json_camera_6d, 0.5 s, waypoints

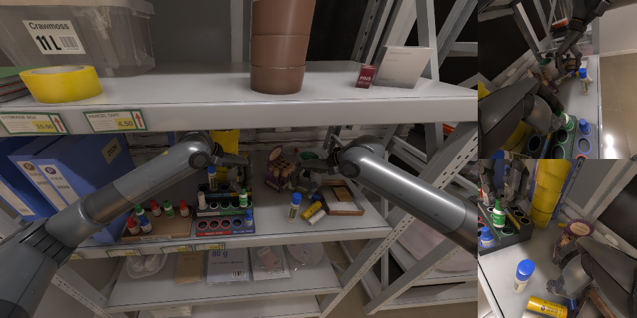R 212 97 606, -15 85 50, -48 -51 71, 35, tips 17 22 123, 26 73 125, 6 72 125, -13 40 66. L 12 87 553, 20 90 40, -75 40 -53, 8, tips 17 -32 123, 24 -57 125, 6 -56 125, -14 -43 56. Base. Camera 1534, 0 -81 -58
{"right": {"position": [0.212, 0.097, 0.606], "rotation": [-0.861, 0.132, -0.491, -0.484, -0.507, 0.713], "gripper": 0.035, "thumb": [0.017, 0.022, 0.123], "index": [0.026, 0.073, 0.125], "middle": [0.006, 0.072, 0.125], "ring": [-0.013, 0.040, 0.066]}, "left": {"position": [0.012, 0.087, 0.553], "rotation": [0.633, 0.193, -0.750, -0.748, 0.400, -0.529], "gripper": 0.008, "thumb": [0.017, -0.032, 0.123], "index": [0.024, -0.057, 0.125], "middle": [0.006, -0.056, 0.125], "ring": [-0.014, -0.043, 0.056]}, "base": [0.000, 0.000, 0.000]}

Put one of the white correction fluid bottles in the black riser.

{"right": {"position": [0.211, 0.097, 0.605], "rotation": [-0.861, 0.131, -0.492, -0.485, -0.507, 0.712], "gripper": 0.035, "thumb": [0.017, 0.022, 0.123], "index": [0.026, 0.073, 0.125], "middle": [0.006, 0.072, 0.125], "ring": [-0.013, 0.041, 0.066]}, "left": {"position": [0.028, 0.085, 0.570], "rotation": [0.604, 0.248, -0.757, -0.787, 0.334, -0.519], "gripper": 0.000, "thumb": [0.019, -0.046, 0.119], "index": [0.023, -0.049, 0.122], "middle": [0.006, -0.048, 0.121], "ring": [-0.013, -0.042, 0.057]}, "base": [0.000, 0.000, 0.000]}
